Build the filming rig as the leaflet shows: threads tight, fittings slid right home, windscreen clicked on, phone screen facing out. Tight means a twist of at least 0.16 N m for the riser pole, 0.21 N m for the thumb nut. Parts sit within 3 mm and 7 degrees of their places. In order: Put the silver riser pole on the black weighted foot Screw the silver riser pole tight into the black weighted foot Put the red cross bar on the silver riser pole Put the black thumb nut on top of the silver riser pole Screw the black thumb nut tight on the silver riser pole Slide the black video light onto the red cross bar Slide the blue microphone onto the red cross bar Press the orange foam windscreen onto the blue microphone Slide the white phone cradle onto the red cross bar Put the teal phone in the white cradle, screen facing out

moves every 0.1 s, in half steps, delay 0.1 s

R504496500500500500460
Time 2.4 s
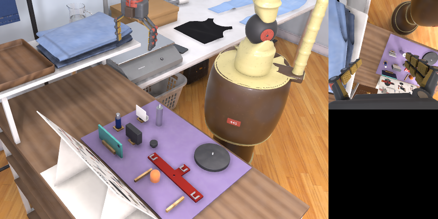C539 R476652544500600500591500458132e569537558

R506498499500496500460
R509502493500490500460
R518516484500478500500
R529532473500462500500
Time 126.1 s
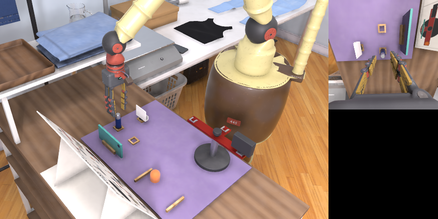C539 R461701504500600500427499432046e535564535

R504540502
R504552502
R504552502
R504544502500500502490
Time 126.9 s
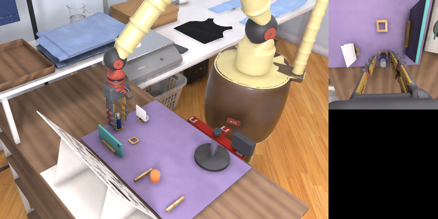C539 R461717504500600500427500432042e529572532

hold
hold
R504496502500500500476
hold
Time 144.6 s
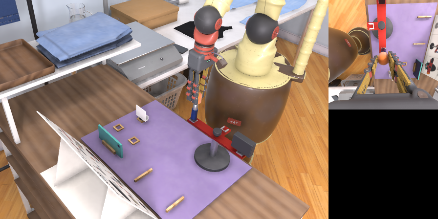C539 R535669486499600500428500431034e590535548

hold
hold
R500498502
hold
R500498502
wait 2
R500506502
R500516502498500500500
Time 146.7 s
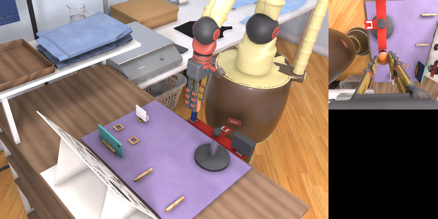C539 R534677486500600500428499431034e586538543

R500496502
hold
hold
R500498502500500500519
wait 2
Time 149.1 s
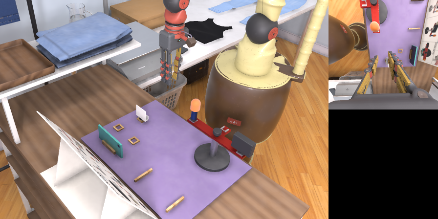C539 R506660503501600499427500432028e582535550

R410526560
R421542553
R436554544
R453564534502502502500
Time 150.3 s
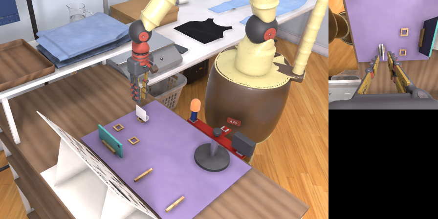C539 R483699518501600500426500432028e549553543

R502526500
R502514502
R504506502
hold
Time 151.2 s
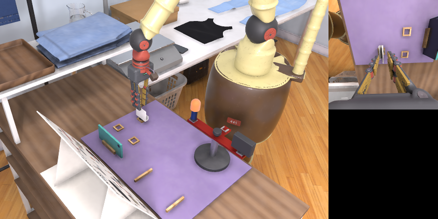C539 R483704518500600500426500432028e547555542

R504526502
R504538502500498502500
R504538500500498502490
R504530500
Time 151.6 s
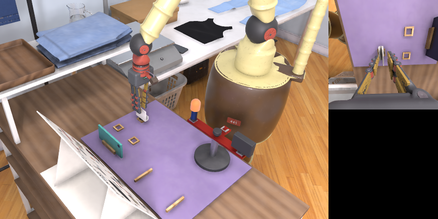C539 R483711518500600500427500432028e543559540

R502516500
R504508502
hold
hold
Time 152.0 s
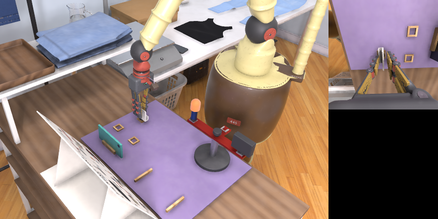C539 R483715518499600500427500432021e542561540

R502496500500500500482
hold
hold
hold
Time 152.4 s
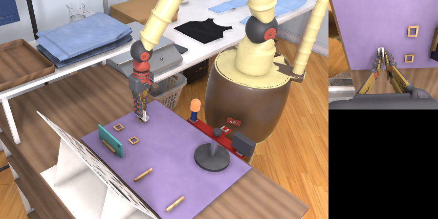C539 R483715518500600500427500432007e541561540

hold
hold
hold
hold
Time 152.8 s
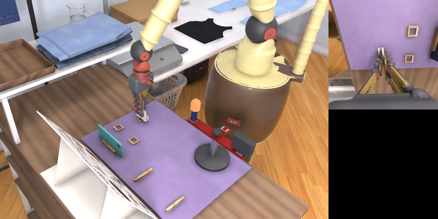C539 R483715518500600500427500432003e541561540

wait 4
R504496500
hold
hold
hold
R502486500
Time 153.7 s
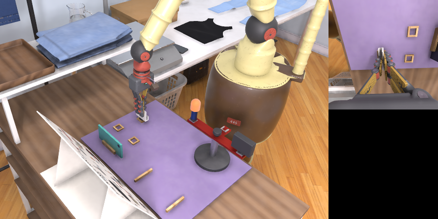C539 R484715518499600500427500432003e542561540

R502474500
R504464502
R506462503
R504466500
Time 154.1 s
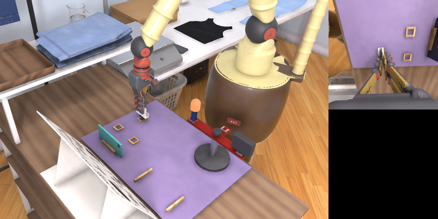C539 R484710518499600500427499432003e544559541

R502474500
R502484500
R500490500
hold
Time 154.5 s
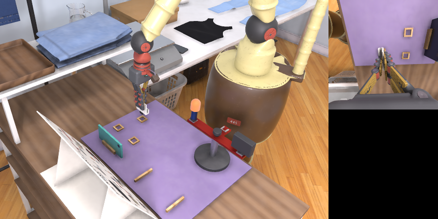C539 R484706518500600500427500432003e546556542

hold
hold
R504482502
R504466502
R502440500
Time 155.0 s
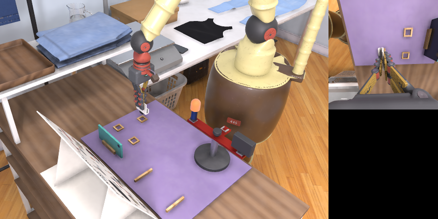C539 R484704518499600500427499432003e548554542

R506420501
R512402497
R521394492
R529392487
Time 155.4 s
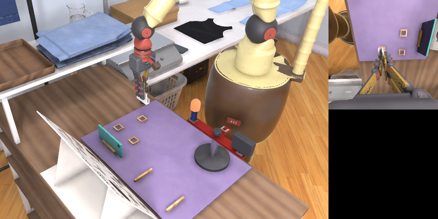C539 R485687517499600500427499432003e560545546

R540396482
R555406475
R565416468
R578430463
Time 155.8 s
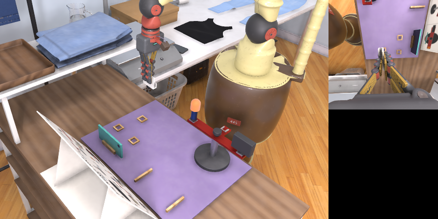C539 R494667513498600500427499432003e575537550

R588444458
R595460455
R599470453
R599482453
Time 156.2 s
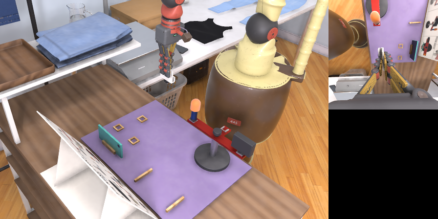C539 R512656504498600500427499432003e590533554

R601490453
R601496453
R601498453
R601500453
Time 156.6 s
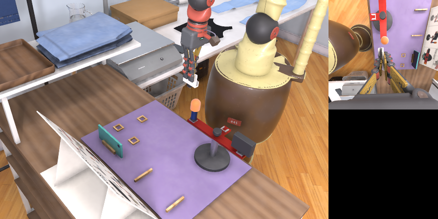C539 R530655495498600500427499432003e597532557

R601504453
R599516453
R590528456
R574544465
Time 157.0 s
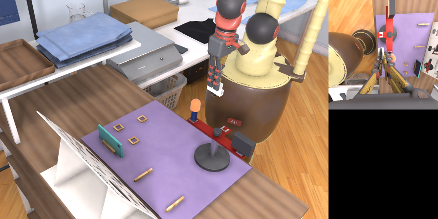C539 R554657483498600501427499432003e601532558

R557558475
R540568484
R525572490
R514566497
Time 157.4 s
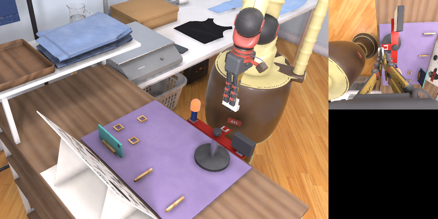C539 R565670477499600501427500432003e598535550

R506554501
R502538502
R502526504
R500514504
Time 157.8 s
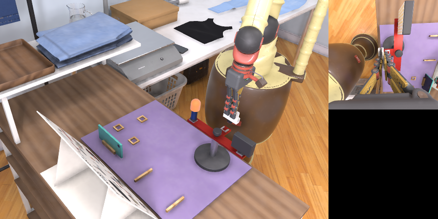C539 R566681477500600500427500432003e595537544

R500506502
hold
hold
hold
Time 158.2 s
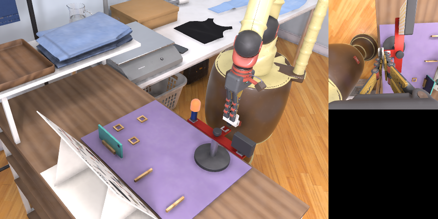C539 R566682477499600500427500432003e595537543

hold
R498498504
R495498506
hold
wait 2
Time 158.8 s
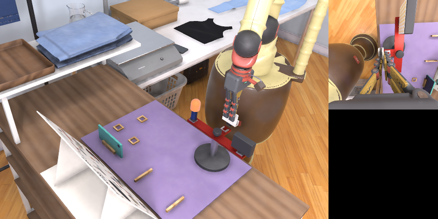C539 R565682477500600500427500432003e595537543

R498504502
R496510502
R496512502
R496508500
R494504497498502500500
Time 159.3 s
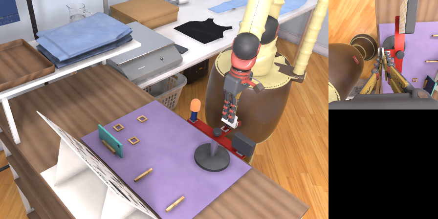C539 R565685477500600500427500432003e594538541

R491500493
R487498491
R485498489
R485498491
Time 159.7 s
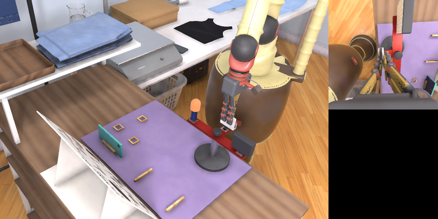C539 R563685475500600499426500432003e593539539

R489498493
R492498497
R496498500
hold
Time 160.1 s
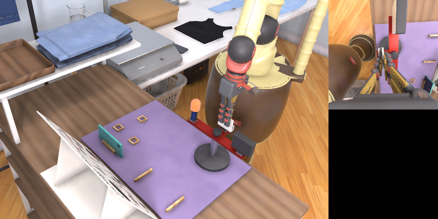C539 R561685473500600500427500432003e592539538

R498498502500500500500
hold
hold
R498498502500500500515
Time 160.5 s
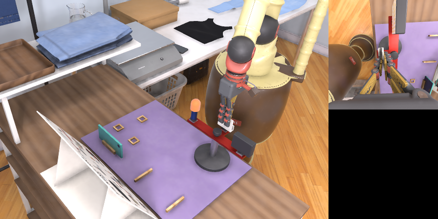C539 R561685473500600500427500432003e591539537

hold
hold
hold
hold
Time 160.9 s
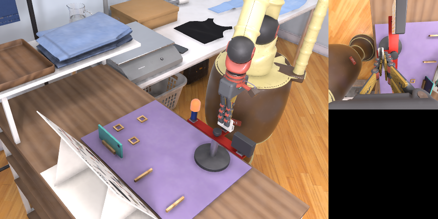C539 R561685473500600500427500432009e591539537

hold
hold
hold
hold
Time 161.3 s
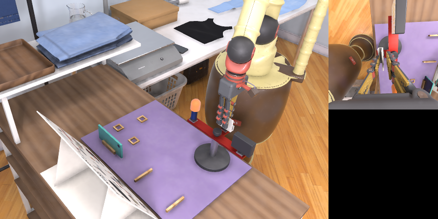C539 R561685473500600500427500432021e591539537

hold
R500484502
R498466502
R494440503
R486420505500500500509
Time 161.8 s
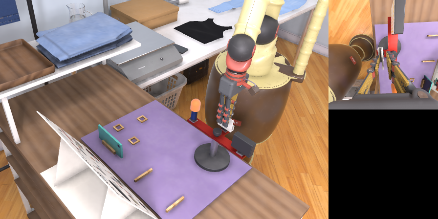C539 R561682473500600500427500432021e592538539

R457416504
R427430503
R401458503
R389482504
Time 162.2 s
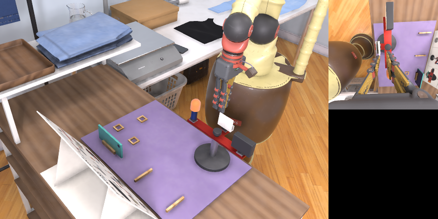C539 R550665473500600499427500432021e592535545

R385496505
R385496505
R385496507
R387498506
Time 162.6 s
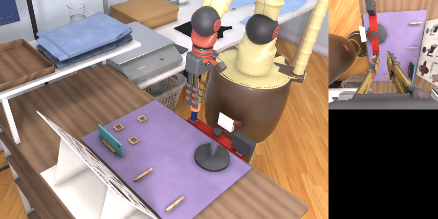C539 R529665473501600500426501432026e585537541

R387500506
R385498505
R385498505
R385500505
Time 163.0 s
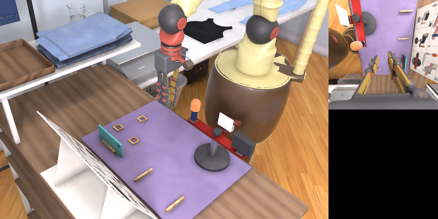C539 R505664474501600500426501432030e572541535

R387504506
R389510504
R393524504
R399538503
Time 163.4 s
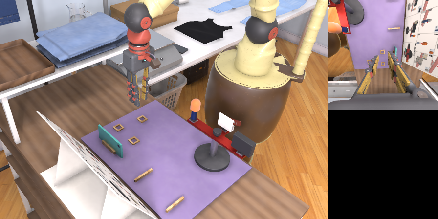C539 R481666475501600500426501432030e557548530

R415550504
R435560504
R454566502
R466570501
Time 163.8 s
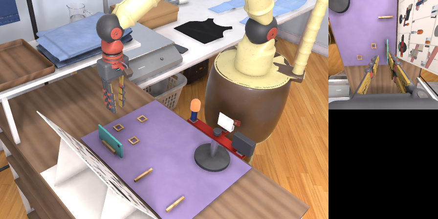C539 R461678476501600500427501432030e540561524

R478576502
R486578503
R494570503
R498558502
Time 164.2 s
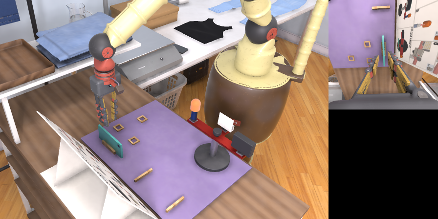C539 R456694476501600500426501432030e533570521

R502540500
R504526500
R502512500
R502506500
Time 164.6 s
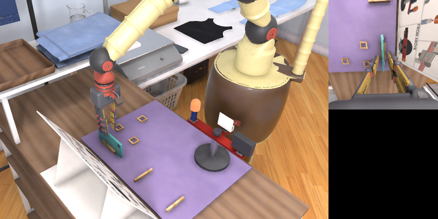C539 R456702476500600500426501432030e531573520

hold
R504498502
hold
hold
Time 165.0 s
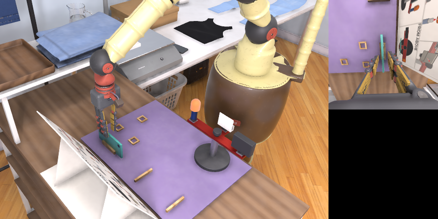C539 R456703476500600500427500432030e531574520

hold
R502496500
R504496498
R506494499
hold
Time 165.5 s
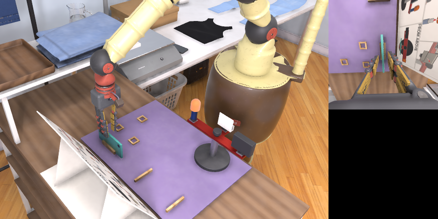C539 R456703476500600500427500432030e531574520

hold
hold
R502506500
R502514502500500502500
R504524502
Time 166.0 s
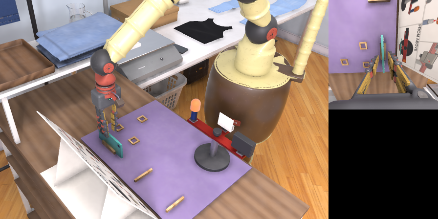C539 R456704476500600500427500432030e531575520

R504526502500500502491
R504522502
R502514502
R502506502
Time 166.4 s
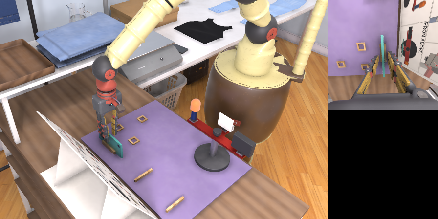C539 R456710476499600500427500432027e529577519

R504502502
hold
hold
R502496500500500500479
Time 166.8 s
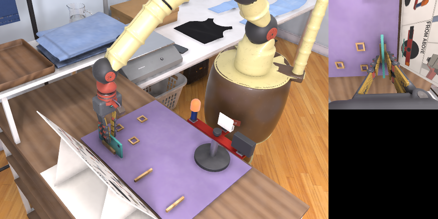C539 R457711476499600500427499432021e529577519

hold
hold
hold
hold
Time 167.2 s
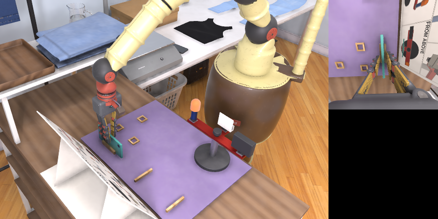C539 R456711476499600500427500432019e529578519

hold
hold
hold
hold
